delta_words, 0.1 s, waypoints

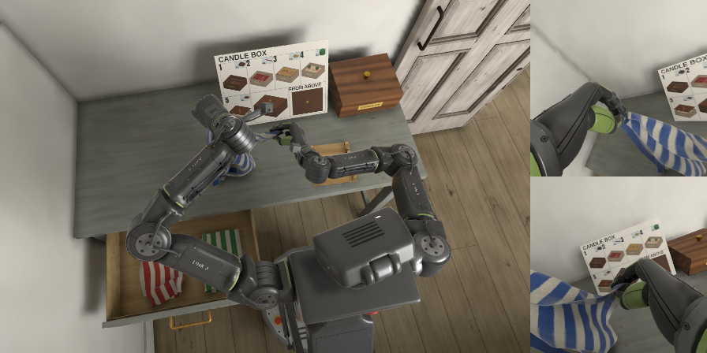R 12 993 539, -78 54 32, 32 -10 94, 0, tips 18 45 122, 24 56 125, 6 50 123, -10 43 56, -22 42 51. L -155 812 500, -17 94 29, 59 34 -74, 0, tips 17 -43 122, 23 -57 125, 6 -54 124, -10 -43 56, -22 -41 51. Base. Camera 2052, -2 93 36, 100 2 0

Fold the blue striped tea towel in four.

R tipaway 0t500517492i497487495m500494496r500500500l501499501 L right 1 up 1 tipaway 0t501483492i498511496m500508496r500500500l500500500 B500500500
